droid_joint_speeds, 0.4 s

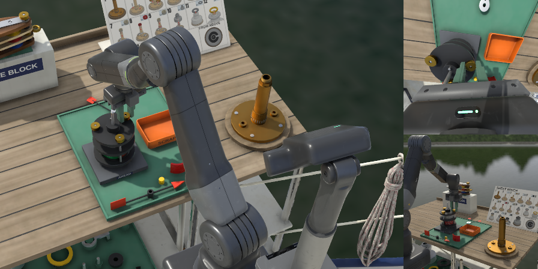R joints -11 43 80 0 56 -1, 593 42 165, 0 0 -100, 21 -98 0, 23. Torso joints 522. Base. Camera -601 515 1580, 56 -34 -76, -46 -89 6

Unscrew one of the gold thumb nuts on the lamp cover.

[0.00, 0.00, 0.00, 0.00, 0.00, -2.26, 1.00, 0.000, 0.000, 0.000, 0.000]
